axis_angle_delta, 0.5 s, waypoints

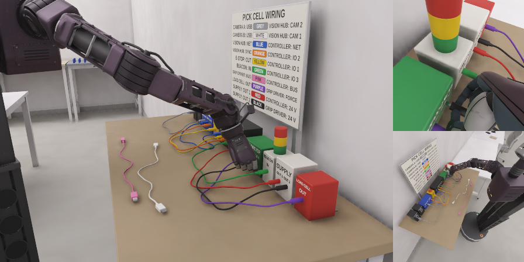R 463 -524 30, 52 18 -83, -36 -84 -41, 3, tips 15 26 90, 16 45 92, 5 38 52, -9 36 47, -18 35 42. Base. Camera -223 -1081 417, 62 72 -30, 75 -66 -2

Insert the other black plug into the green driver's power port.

position: 0.2 0.0 0.0; gripper: 0.0; thumb: 0.1 1.0 -0.4; index: 0.3 -1.2 -0.7; ring: 0.0 0.0 0.0; little: 0.1 -0.1 0.1
base: 0.0 0.0 0.0
